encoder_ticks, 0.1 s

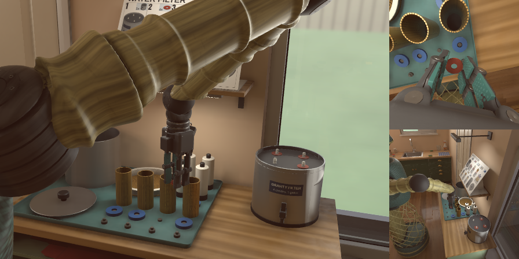R joints 121 35 38 113 -75 -52 -92, 679 -181 158, 0 0 -100, -45 -89 0, 29. Torso joints 729. Base. Camera -293 -593 631, 89 33 -30, 36 -93 3
3422,2446,2485,3330,1191,1457,1000,29,729,0,0,2048

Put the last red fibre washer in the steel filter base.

3449,2492,2470,3310,1213,1428,973,23,730,0,0,2048
